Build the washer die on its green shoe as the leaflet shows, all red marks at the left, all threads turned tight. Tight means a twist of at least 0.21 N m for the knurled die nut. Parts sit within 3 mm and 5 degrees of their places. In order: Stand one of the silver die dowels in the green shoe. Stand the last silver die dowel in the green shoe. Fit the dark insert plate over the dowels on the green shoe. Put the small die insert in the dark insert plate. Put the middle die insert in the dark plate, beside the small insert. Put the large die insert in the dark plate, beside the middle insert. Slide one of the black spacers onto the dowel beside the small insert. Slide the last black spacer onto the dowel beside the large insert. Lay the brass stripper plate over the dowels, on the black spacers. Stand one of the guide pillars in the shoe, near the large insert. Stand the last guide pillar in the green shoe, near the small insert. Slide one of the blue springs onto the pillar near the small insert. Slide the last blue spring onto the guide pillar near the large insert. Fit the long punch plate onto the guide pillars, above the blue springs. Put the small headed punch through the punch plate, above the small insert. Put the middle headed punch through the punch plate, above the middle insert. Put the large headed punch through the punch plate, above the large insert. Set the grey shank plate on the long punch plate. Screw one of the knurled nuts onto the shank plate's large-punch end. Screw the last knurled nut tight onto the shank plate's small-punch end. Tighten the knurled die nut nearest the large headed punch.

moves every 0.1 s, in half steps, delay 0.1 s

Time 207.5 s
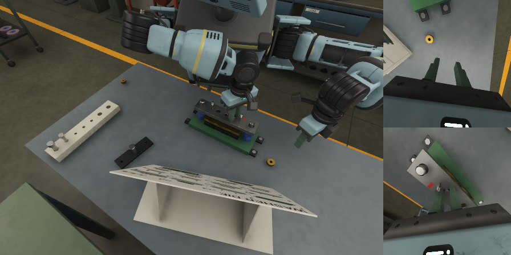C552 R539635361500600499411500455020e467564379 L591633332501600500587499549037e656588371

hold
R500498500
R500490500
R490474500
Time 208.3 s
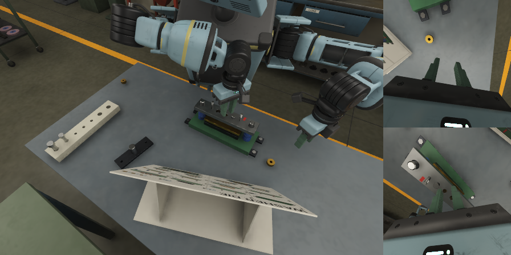C552 R530627360500600499410500456022e459561382 L592633332501600500587499549037e656588371

R393502493502504501500e408500531
R394504491500504500500e408506534
R391506492500504500500
R393508493502504501500
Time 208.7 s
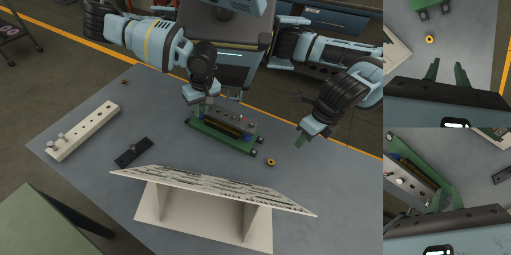C552 R506627359500600499409500459022e439561389 L592633332500600500587499549037e656588371

R394508491502504501500
R394506491499504502503
R393506493499504502500e432518553
R394506491500504500500e438518555
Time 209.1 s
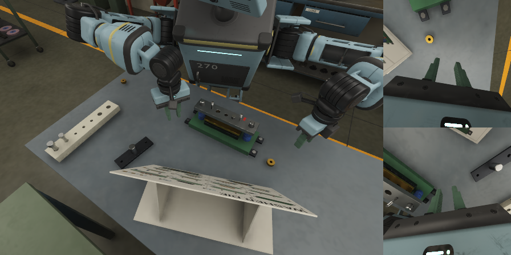C552 R482629358500600499408500462025e420566399 L591633332501600500587499549037e656588371

R392506490e443520554
R394506491502504501504
R394506491
R394508491499504502500
